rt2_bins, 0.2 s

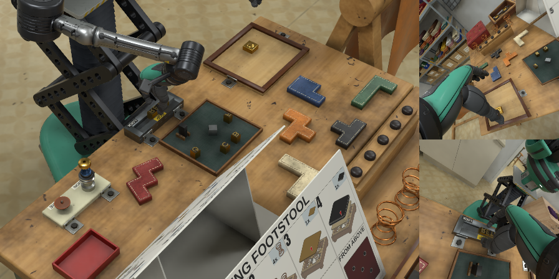R 456 -319 67, -2 1 -100, -97 24 2, 16, tips 15 25 124, 15 68 125, 7 44 69, -10 41 61, -22 40 56. L 495 -47 240, 0 0 -100, -100 0 0, 96, tips 15 12 123, 21 -106 124, 4 -106 125, -13 -107 122, -28 -104 102. Camera 1206 -1244 1175, -38 59 -72, 83 56 2

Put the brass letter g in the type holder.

0 149 123 131 127 128 69 213 128 128 128 128 128 128 128 128 129 128 127 130 128 128 128 128 128 128 128 128 128 0 128 128 128 128 128 128 128 128 128 128 128 128 128 128 128
